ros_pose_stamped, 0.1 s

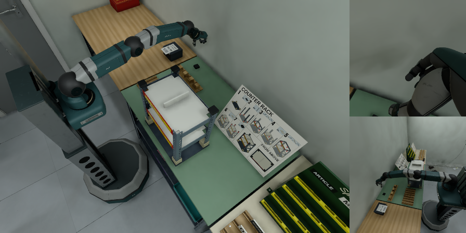R 891 72 1037, 13 23 -96, 97 -24 7, 33, tips 15 13 124, 15 80 126, 7 43 74. Base. Camera 89 -775 1908, 31 44 -84, 82 -58 0
pose: {position: {x: 0.8910, y: 0.0721, z: 1.0371}, orientation: {x: -0.779, y: -0.612, z: -0.122, w: 0.053}}
gripper: {position: 0.0333}
thumb: {thumb_x: 0.0155, thumb_y: 0.0133, thumb_z: 0.1243}
index: {index_x: 0.0150, index_y: 0.0800, index_z: 0.1256}
middle: {middle_x: 0.0066, middle_y: 0.0431, middle_z: 0.0744}
base: {forward: 0.0000, left: 0.0000, turn_left: 0.000}

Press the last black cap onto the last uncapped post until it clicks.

pose: {position: {x: 0.8911, y: 0.0723, z: 1.0279}, orientation: {x: -0.779, y: -0.613, z: -0.122, w: 0.053}}
gripper: {position: 0.0334}
thumb: {thumb_x: 0.0154, thumb_y: 0.0135, thumb_z: 0.1243}
middle: {middle_x: 0.0067, middle_y: 0.0432, middle_z: 0.0745}
